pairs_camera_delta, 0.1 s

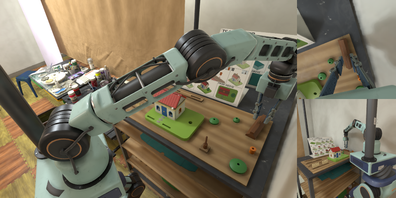R 465 71 675, 11 79 61, 68 39 -63, 28. Base. Camera 598, -11 -79 -61

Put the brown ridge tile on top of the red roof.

position x=+2 y=+9 z=+8 rotation rx=+0.1 ry=+0.1 rz=-0.1
